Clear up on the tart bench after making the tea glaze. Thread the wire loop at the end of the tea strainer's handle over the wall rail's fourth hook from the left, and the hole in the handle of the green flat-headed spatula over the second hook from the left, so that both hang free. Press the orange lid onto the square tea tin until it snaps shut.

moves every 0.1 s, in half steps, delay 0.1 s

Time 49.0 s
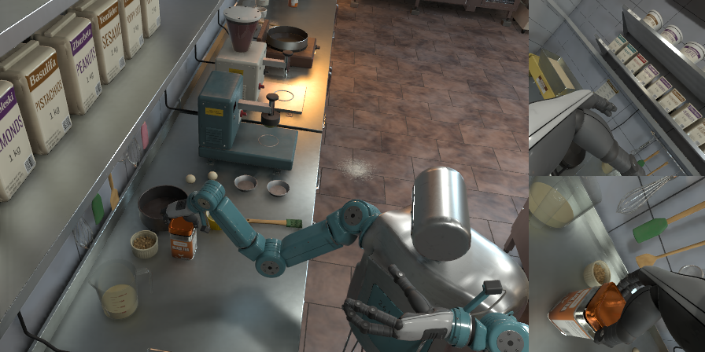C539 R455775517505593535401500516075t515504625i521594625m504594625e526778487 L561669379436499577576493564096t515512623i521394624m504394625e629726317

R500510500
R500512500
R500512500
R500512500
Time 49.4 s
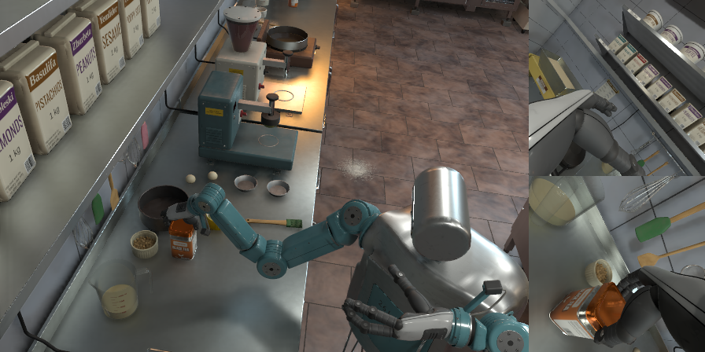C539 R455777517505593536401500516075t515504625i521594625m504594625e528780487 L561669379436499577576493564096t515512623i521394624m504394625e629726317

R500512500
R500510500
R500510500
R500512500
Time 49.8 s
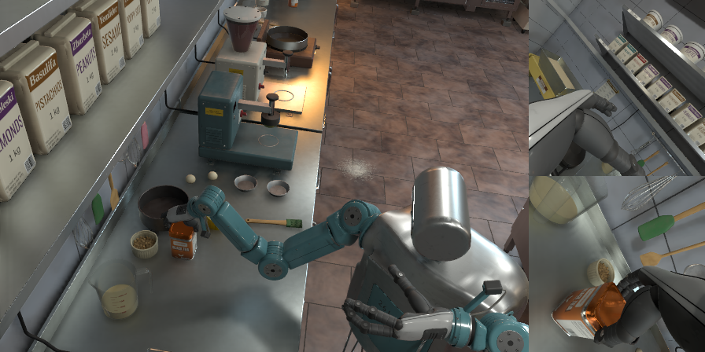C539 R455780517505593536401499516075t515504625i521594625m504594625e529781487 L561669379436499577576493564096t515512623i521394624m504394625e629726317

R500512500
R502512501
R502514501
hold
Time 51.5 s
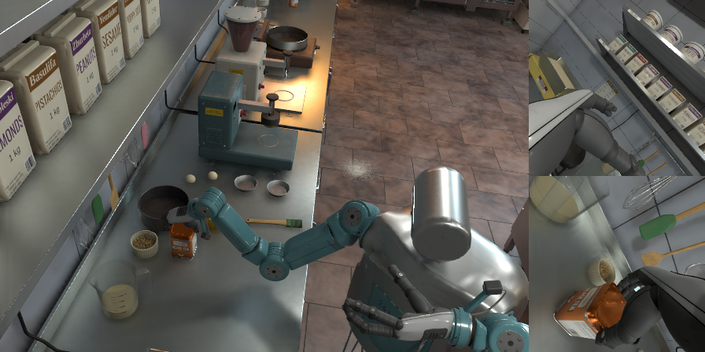C539 R455781517505593536401499516075t513503624i521593625m504594625e530782487 L561669379436499577576493564096t515512623i521394624m504394625e629726317

R500500500500500500500
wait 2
R500502500
Rt502533496i500479500m501489499
Rt501514500i500491501m500495500
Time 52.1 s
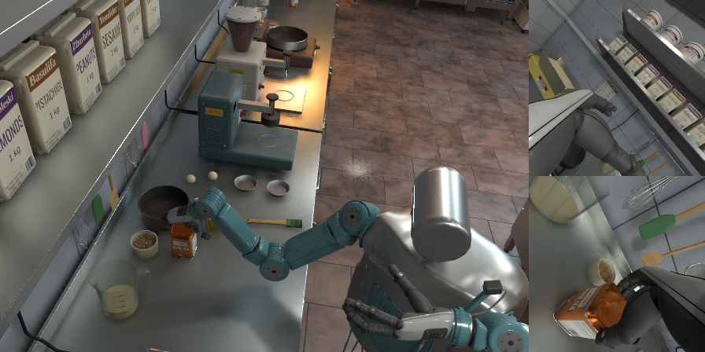C539 R455781517504593536401499516076t513503624i521593625m504594625e530782487 L561669379436499577576493564096t515512623i521394624m504394625e629726317

Rt500499500i500501500m500501500
Rt500499500
Rt500499500i500502500m500502500
Rt500499500i500502500m500502500
Rt500496500i500504500m500504500
Rt502489499i500508499m500509500
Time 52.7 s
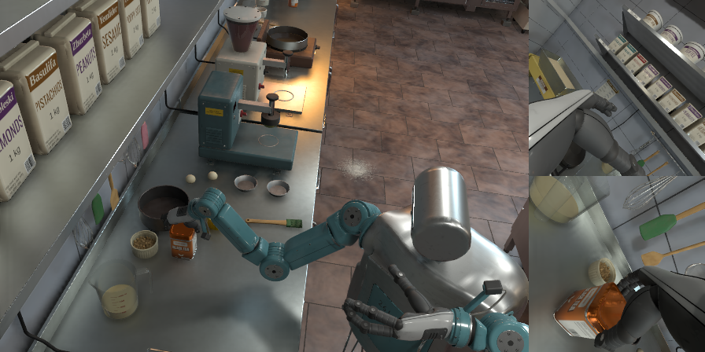C539 R455781517505593536401499516082t512500624i521597625m504597625e530782487 L561669379436499577576493564096t515512623i521394624m504394625e629726317

Rt502491500i500506500m500507500
Rt502495500i500502500m500502500
hold
R500492500
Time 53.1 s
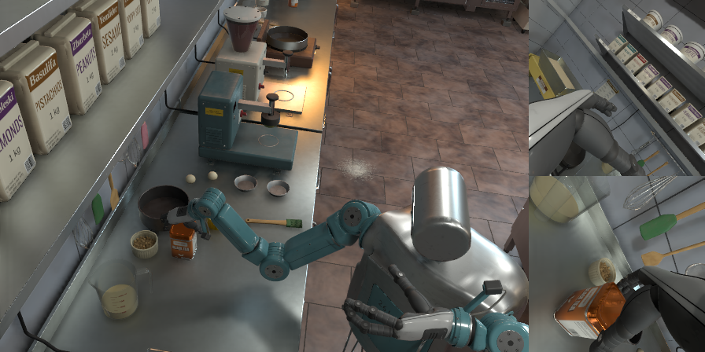C539 R455781517505593536401499516096t514490624i521603625m504604625e530782487 L561669379436499577576493564096t515512623i521394624m504394625e629726317

R500482500
R503468499
R505454499
R508436498
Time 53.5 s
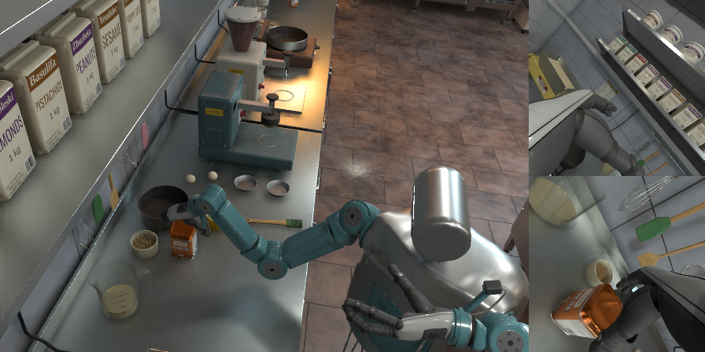C539 R456776517505593536401499516096t515491624i521603625m504603625e528780487 L561669379436499577576493564096t515512623i521394624m504394625e629726317

R514424497
R522422495
R526430495e474462493
R522446495e480470483
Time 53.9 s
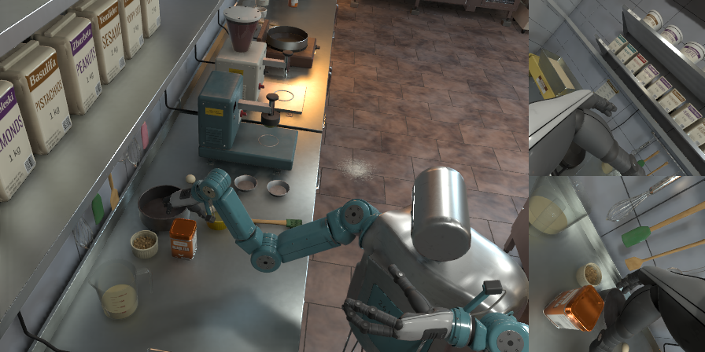C539 R459761516504593536401499516096t515491624i521603625m504603625e522773488 L561669379436499577576493564096t515512623i521394624m504394625e629726317

R516464496e487478483
R509482496e493488489
hold
hold
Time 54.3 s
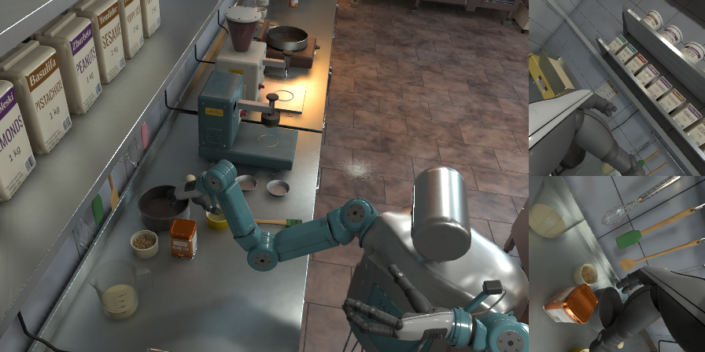C539 R463754515505593536401499516096t515491624i521603625m504603625e519768485 L561669379436499577576493564096t515512623i521394624m504394625e629726317

hold
hold
hold
hold
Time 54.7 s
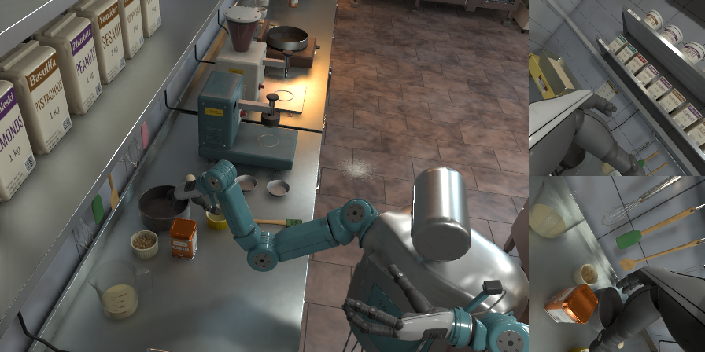C539 R462754515505593536401499516096t515491624i521603625m504603625e519768484 L561669379436499577576493564096t515512623i521394624m504394625e629726317

hold
hold
hold
hold
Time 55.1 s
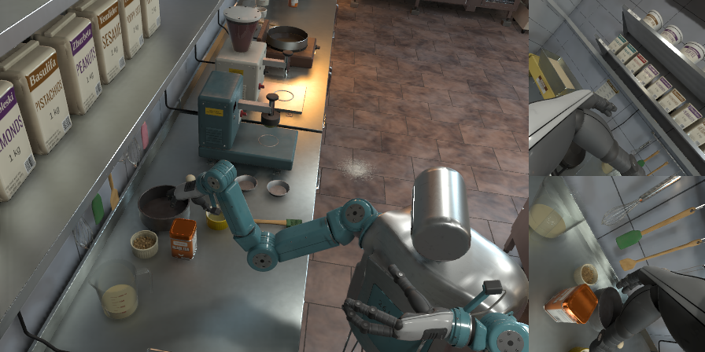C539 R462754515505593536401499516096t515491624i521603625m504603625e519768484 L561669379436499577576493564096t515512623i521394624m504394625e629726317

done
